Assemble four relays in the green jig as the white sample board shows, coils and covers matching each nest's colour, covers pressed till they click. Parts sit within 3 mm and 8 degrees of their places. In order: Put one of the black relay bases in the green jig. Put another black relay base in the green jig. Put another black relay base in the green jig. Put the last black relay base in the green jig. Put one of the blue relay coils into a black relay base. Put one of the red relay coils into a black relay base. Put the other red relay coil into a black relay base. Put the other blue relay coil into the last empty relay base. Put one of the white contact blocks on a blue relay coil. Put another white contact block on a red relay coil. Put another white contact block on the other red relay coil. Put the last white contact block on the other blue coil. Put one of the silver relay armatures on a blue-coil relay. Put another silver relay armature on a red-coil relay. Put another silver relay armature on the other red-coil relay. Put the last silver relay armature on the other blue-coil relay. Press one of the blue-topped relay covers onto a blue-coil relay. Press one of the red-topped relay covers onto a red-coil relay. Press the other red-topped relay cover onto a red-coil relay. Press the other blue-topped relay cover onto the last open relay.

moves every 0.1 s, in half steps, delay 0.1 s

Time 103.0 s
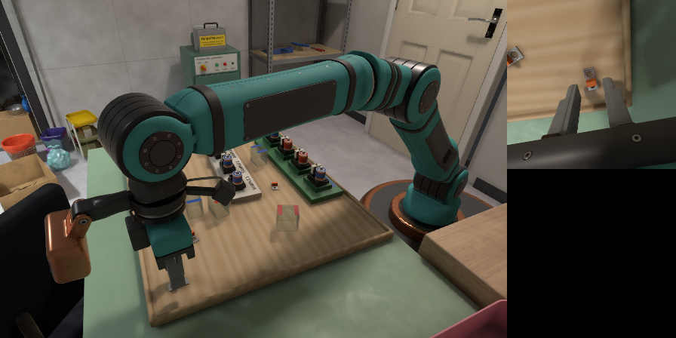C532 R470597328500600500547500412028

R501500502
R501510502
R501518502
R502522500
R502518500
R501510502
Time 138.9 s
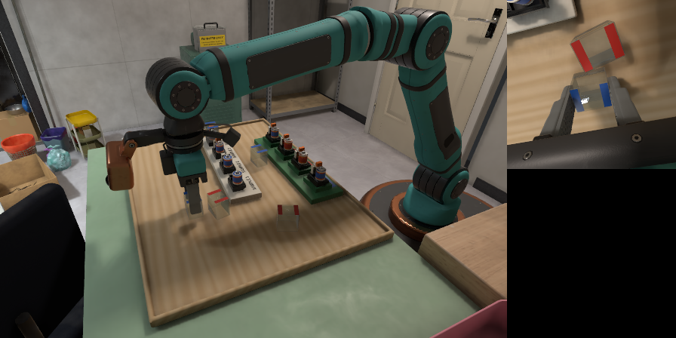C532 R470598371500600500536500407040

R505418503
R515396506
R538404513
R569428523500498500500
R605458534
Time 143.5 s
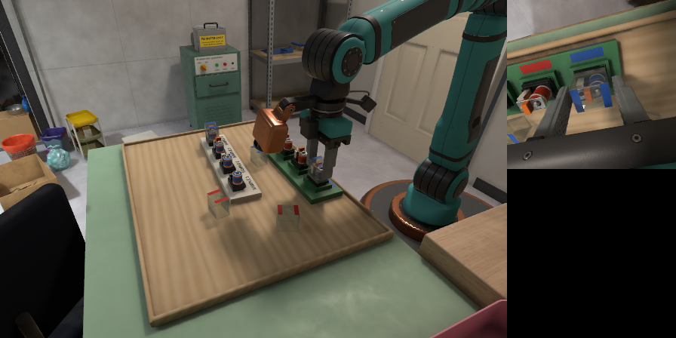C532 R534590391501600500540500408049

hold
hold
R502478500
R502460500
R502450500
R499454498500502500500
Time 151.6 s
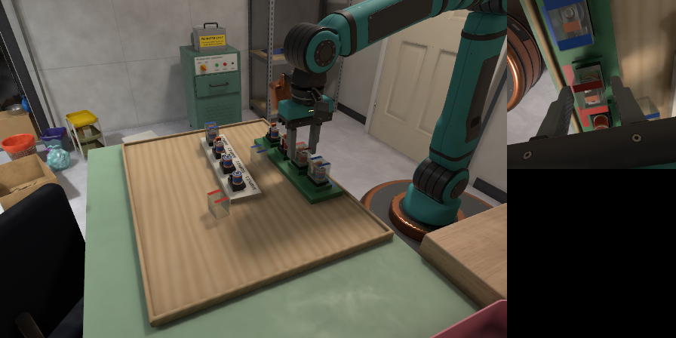C532 R527590408500600500409500459045

hold
R502496500
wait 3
R501482502
R501464502
R500450500
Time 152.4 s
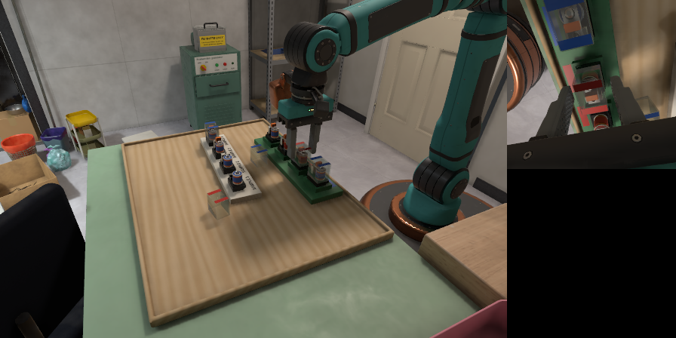C532 R527589408500600500409500459045

R497450497
R483466486500498500500
R462482470500496500500
R436496450500494500500
R414498432500492500500
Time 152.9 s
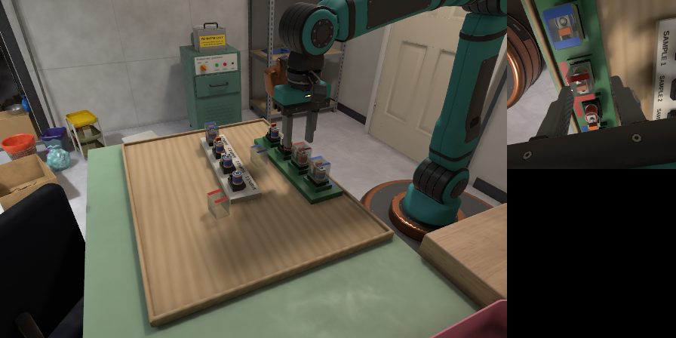C532 R523581404500600500409500458045

R398498418500490500500
R390498412500490500500
R386502411498488501500
R388508411498488501500
R397526417498490501500
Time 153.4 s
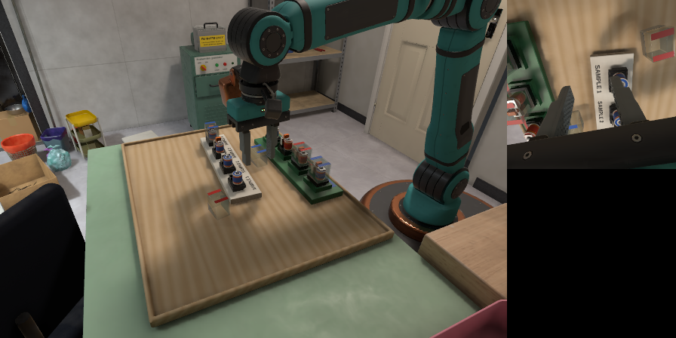C532 R499582386500600500413501451045

R409542426500492500500
R431546446500494502500
R453538464
R477522484498498501500
hold
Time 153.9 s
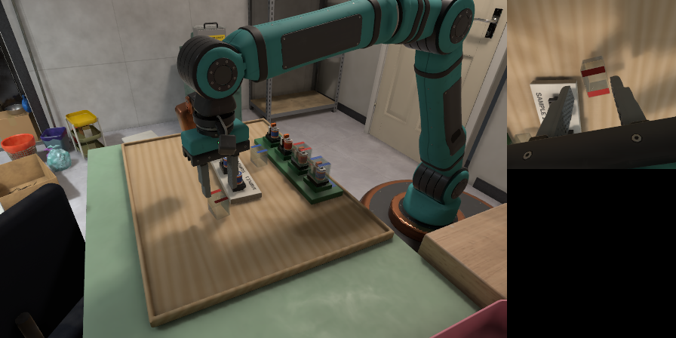C532 R483590372500600501416500446045

hold
hold
hold
R502508500
R502518500500498500500
R502526500
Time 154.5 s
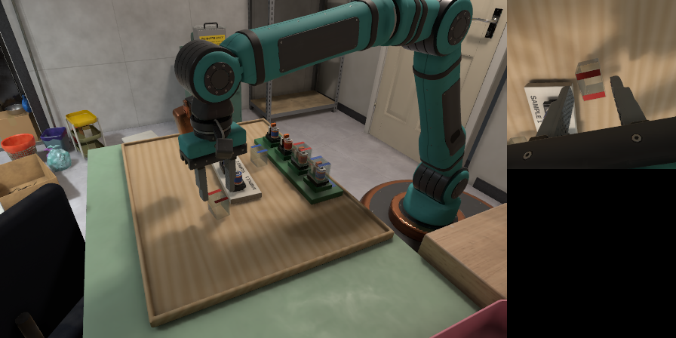C532 R482591372500600500416500446045

R501528502
R503522503
R503514503
R501504502
hold
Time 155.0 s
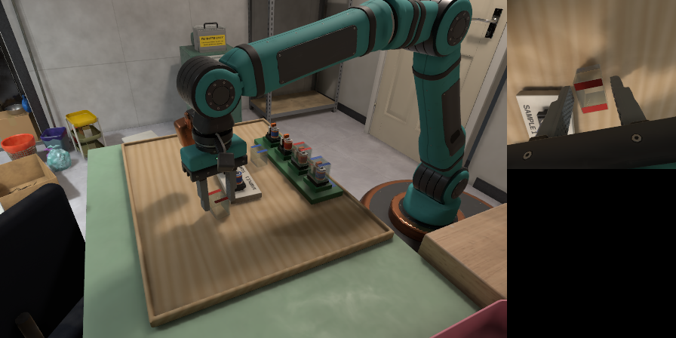C532 R482597372500600500416500445045

hold
hold
R501498502500500500480
hold
hold
hold
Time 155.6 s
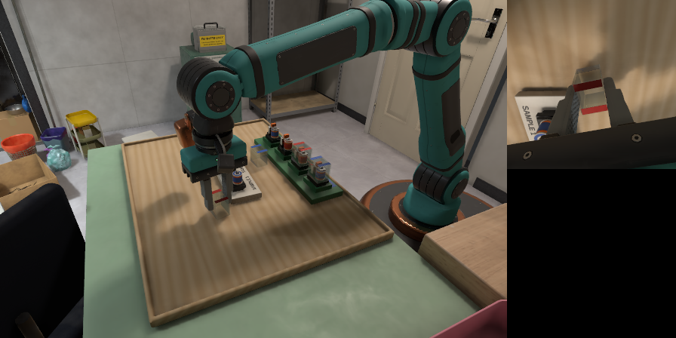C532 R482598372500600500416500445030

hold
R502496500500500500494
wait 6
R501480502
R503460503
R508426510500502502500
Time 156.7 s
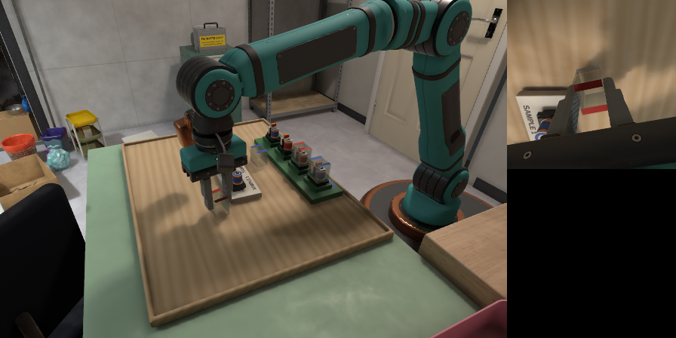C532 R482596371500600500416500445030

R517406523
R534404547500504500500
R551420570500506500500
R570448595500508500500
R580474610500508500500
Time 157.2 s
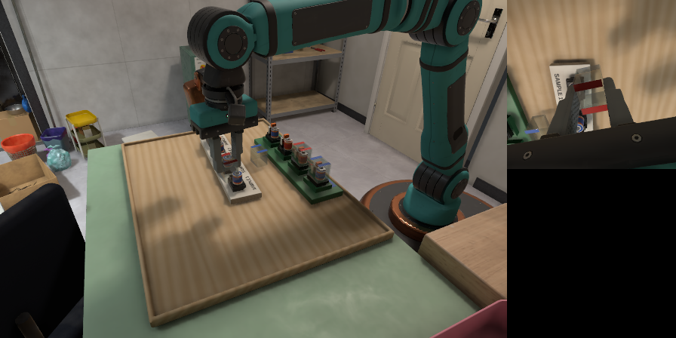C532 R488579380500600500415500448030

R586490620500510500500
R588496620500510498500
R588496620500510498500
R586498620502510499500
R582498612502510500500
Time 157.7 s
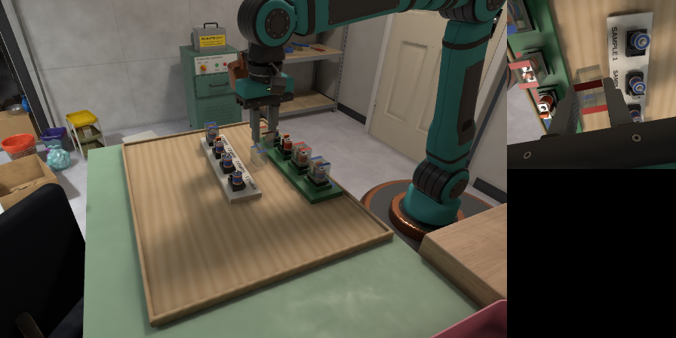C532 R507577406500600499411500454030

R573498600502508500500
R556500575500506500500
R537504550
R518504527
hold
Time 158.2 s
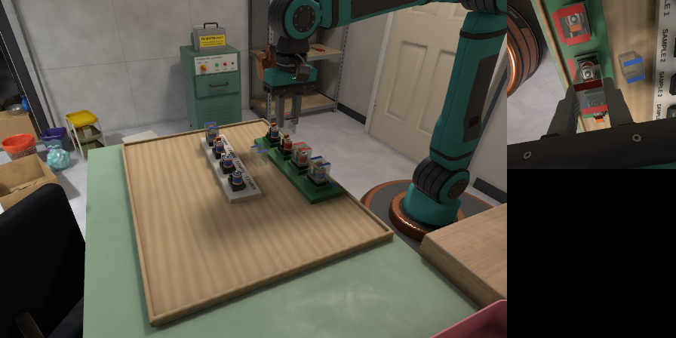C532 R520578423500600500409500459030

hold
hold
R502504500
R502514500
R502526500
R502530500
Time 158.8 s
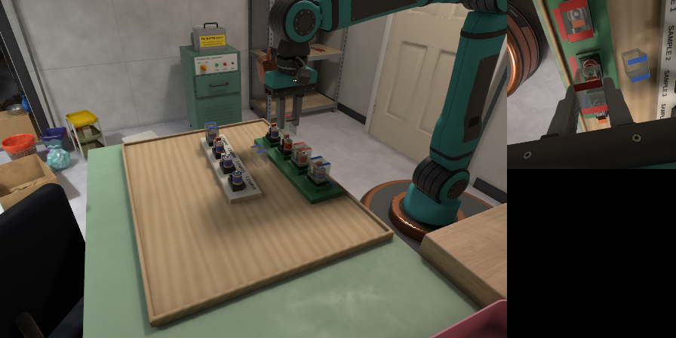C532 R520580424500600500409500459030

R502536500
R502536500
R502532500
R504524501
R502514500
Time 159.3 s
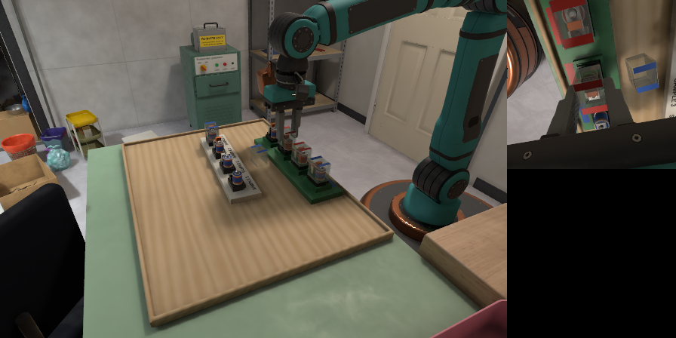C532 R520588424500600500409500459030

hold
hold
R501498502
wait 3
R502500500
hold
hold
R502506500500500500490
R502512500
R502520500
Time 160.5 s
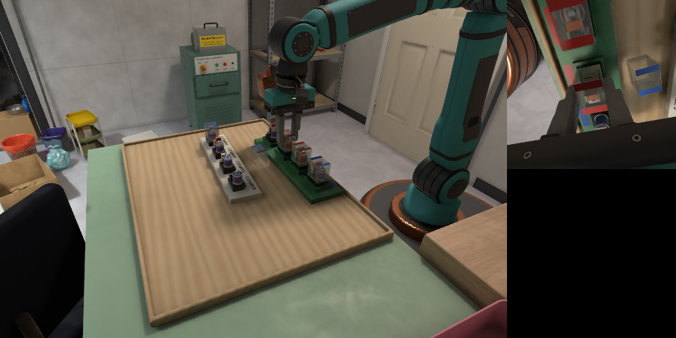C532 R520589424500600500409500459029

R502528500
R502530500
R502526500
R500516500
R502504500
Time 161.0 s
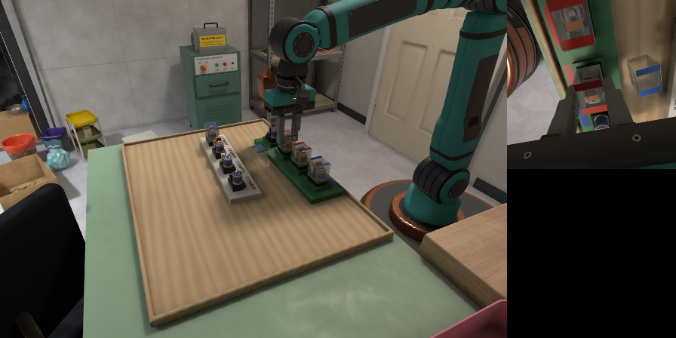C532 R520589424500600500409500459029

R502502500
hold
R502502500
hold
hold
R502502500500500500516
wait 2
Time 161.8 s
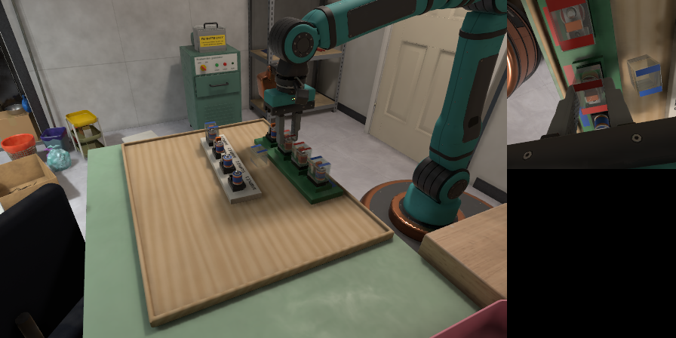C532 R520589424500600500409500459031

hold
hold
hold
R502478500
R500458500
R498444500
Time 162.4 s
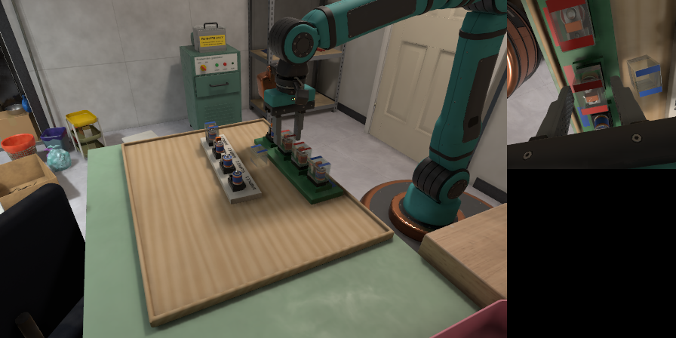C532 R520588424500600500409500459045

R490446500
R466462494500496500500
R440480485500490500500
R420498481500486500500
R418508480500488500500
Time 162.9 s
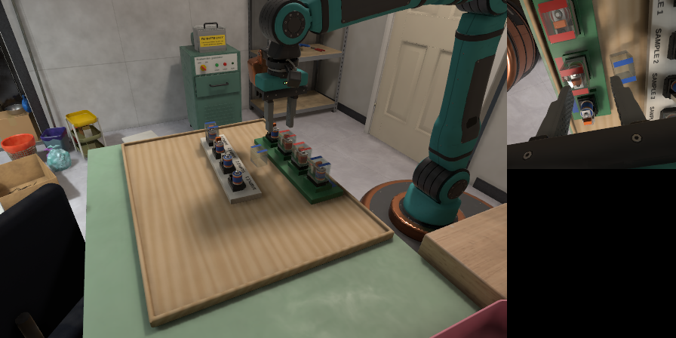C532 R513580422500600500410500456045

R442528486500492502500
R467546492500494502500
R488552499
R498544501
R501526502
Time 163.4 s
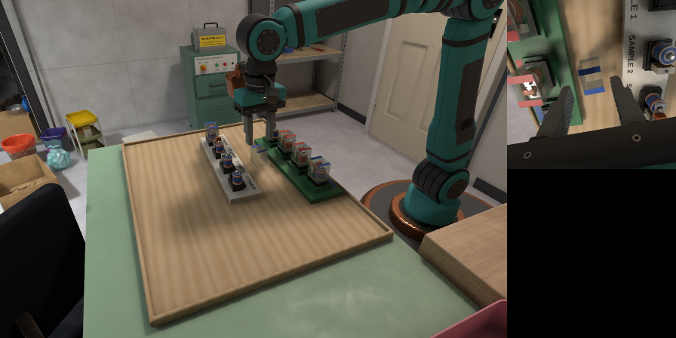C532 R503588419500600500413500451045

hold
hold
hold
R500508502
R500520502
R502528500
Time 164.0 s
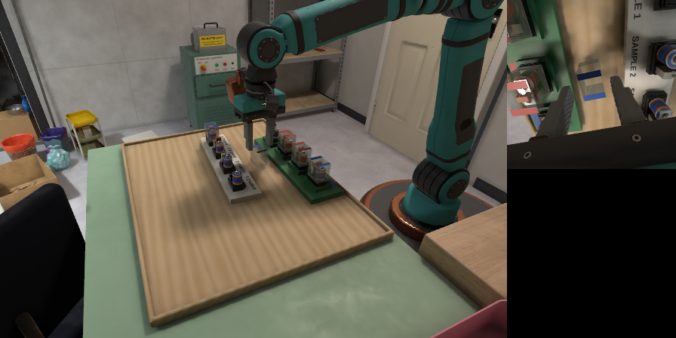C532 R503591420500600500413500451045

R502530500
R502524500
R501516502
R501506502
hold
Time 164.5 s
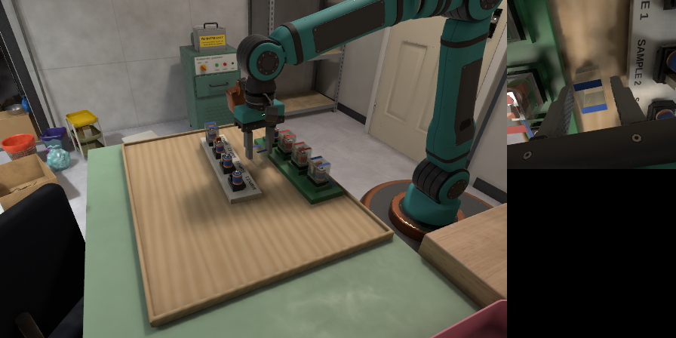C532 R502597419500600500413500451045

hold
R502498500500500500480
hold
hold
hold
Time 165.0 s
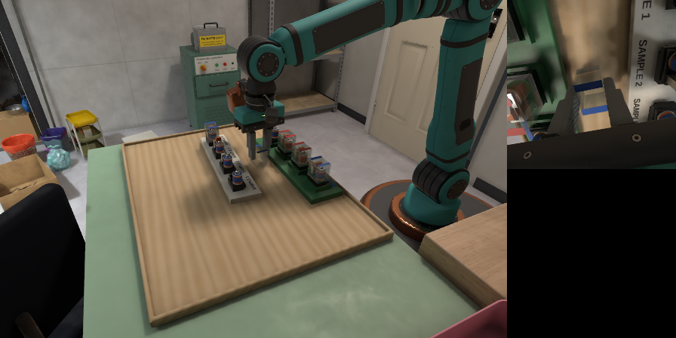C532 R503598420500600500413500451030

hold
R501498502500500500494
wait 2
R502476500
R502452500
R501414502
R504392507500502500500
R514394528500504500500
R527416552500506500500
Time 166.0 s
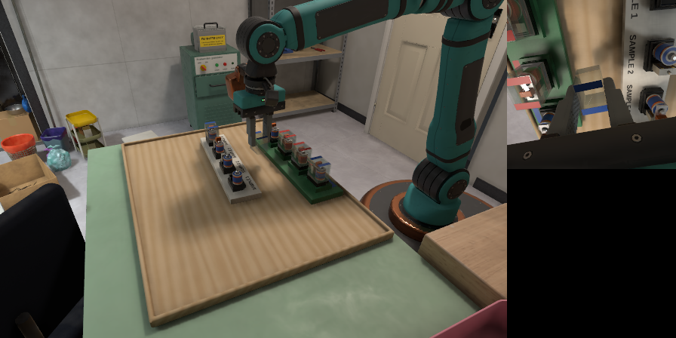C532 R503586420500600500413500451030

R542452582500510500500
R550480599500512500500
R546506589500512500500
R533518566500508500500
R518518535
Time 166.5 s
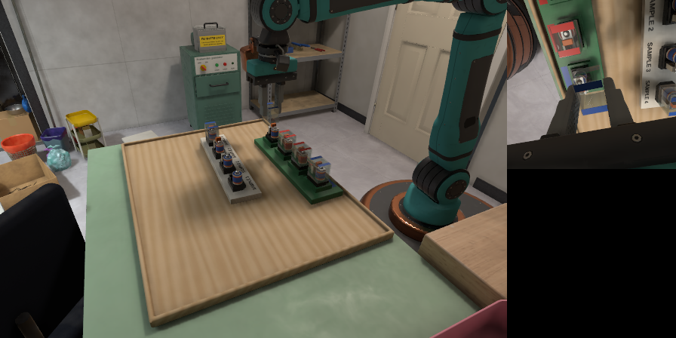C532 R511576436500600500410500457030

hold
hold
hold
R502506500
R502516500
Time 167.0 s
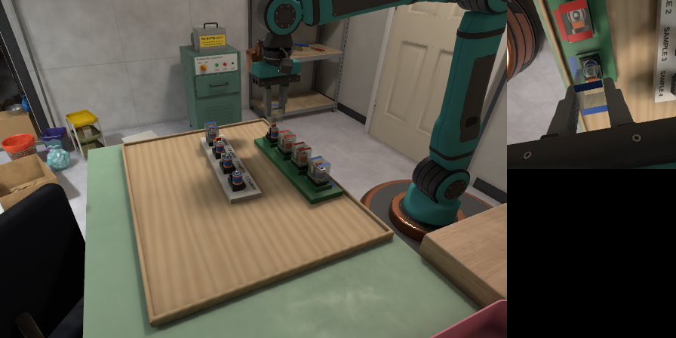C532 R513578440500600500409500459030

R502526500
R502532500
R501534502
R501536502
R502532500
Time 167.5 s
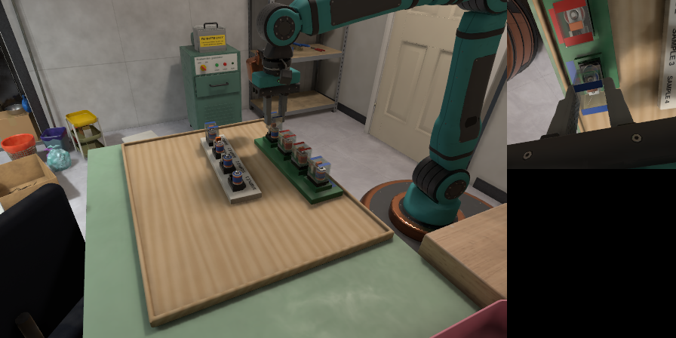C532 R513585440500600500409500459030

R502526500
hold
hold
R502500500
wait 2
R502506500500500500490
R502512500
R502520500
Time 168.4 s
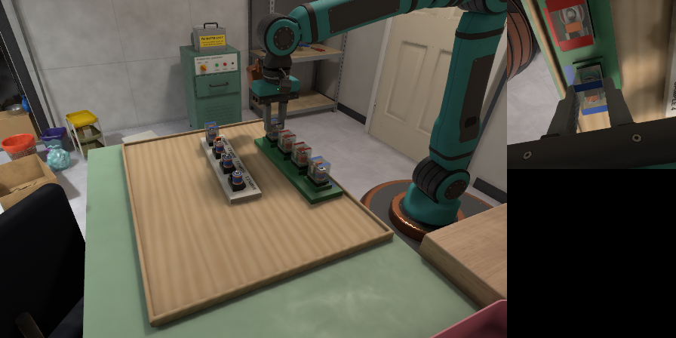C532 R513589440500600500409500459029

R502530500
hold
hold
R502516500
R502504500
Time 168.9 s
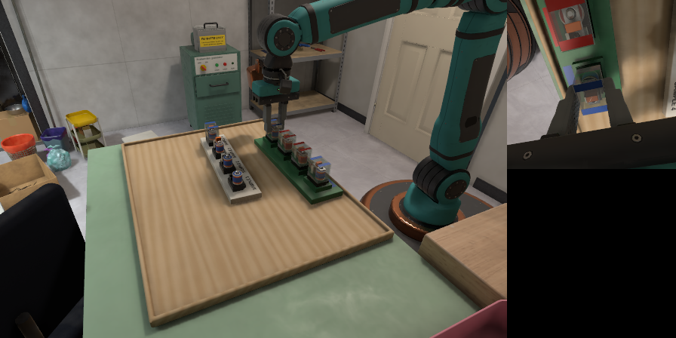C532 R513589440499600500409499459029

R502502500
hold
hold
R502502500500500500526
hold
hold
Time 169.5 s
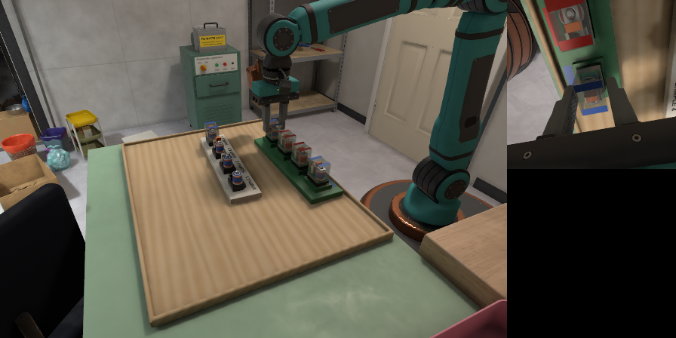C532 R512590440500600500409500459046

hold
hold
hold
hold
R502480500
R502460500
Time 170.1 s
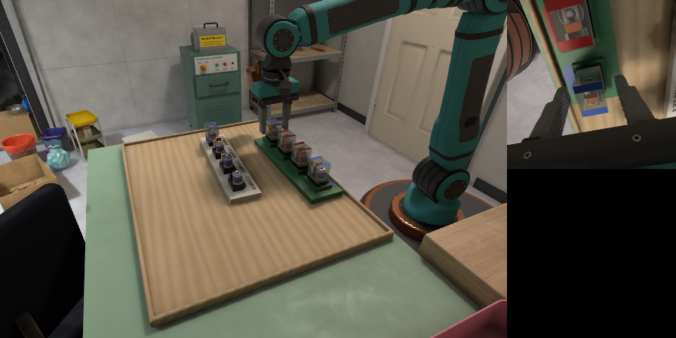C532 R513590440500600500409500459055

R502434500
R502420500
R502414500
R502418500
R502434500
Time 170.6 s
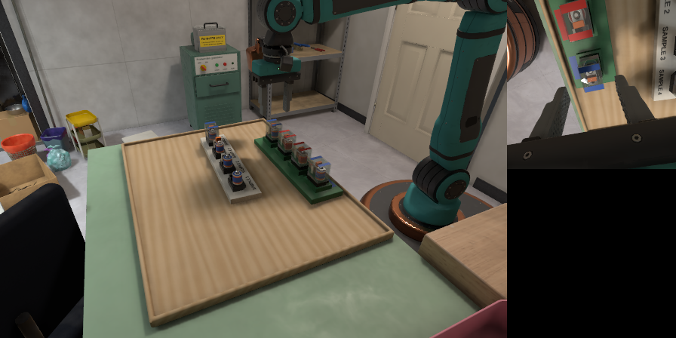C532 R513575440500600500409500459055

R502452500
R502472500
hold
hold
hold
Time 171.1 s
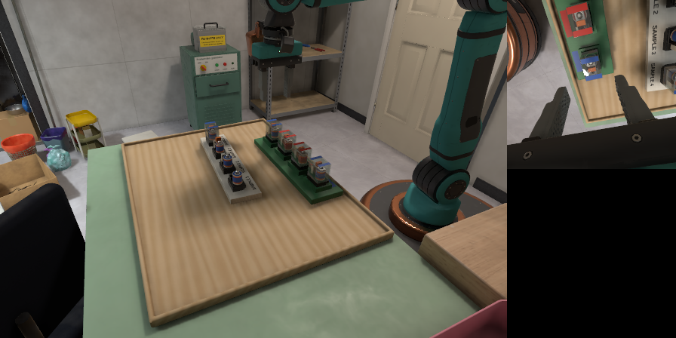C532 R513567440500600500409500459055

hold
hold
hold
hold
hold
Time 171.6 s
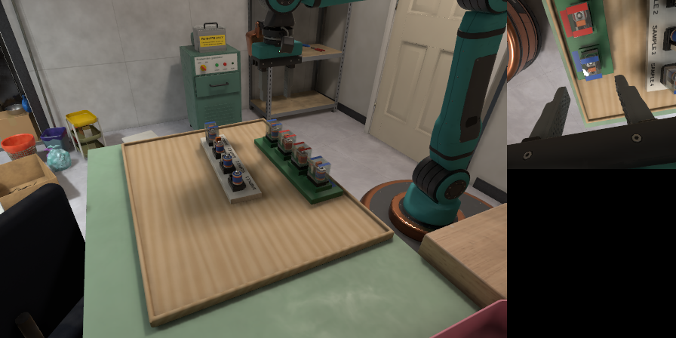C532 R513567440500600500409500459055

hold
hold
hold
hold
hold
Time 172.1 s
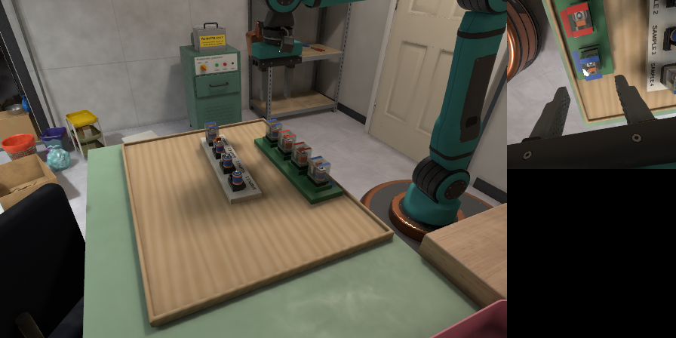C532 R513567440500600500409500459055

done
